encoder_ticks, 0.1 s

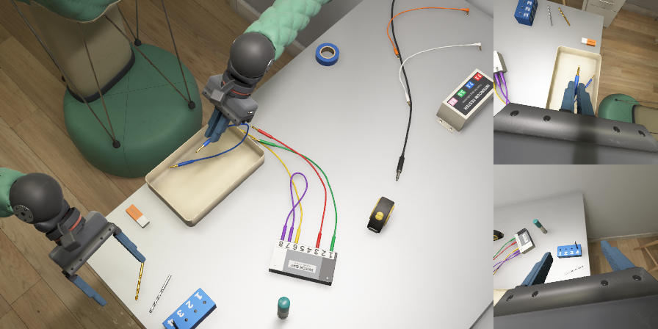R joints 77 84 -69 110 66 -53 -147, 790 -599 230, 77 0 -64, 0 -100 1, 92. L joints 76 14 -69 98 89 -76 162, 704 -240 172, -9 -57 -82, -99 15 0, 7. Torso joints 560. Camera 1190 -681 1289, -30 34 -89, 78 63 -3
2920,3006,1267,3304,2799,1441,371,92,2912,2211,1266,3168,3064,1189,3886,7,560

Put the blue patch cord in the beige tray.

2919,3006,1267,3305,2799,1441,371,92,2896,2195,1239,3142,3033,1209,3882,0,560
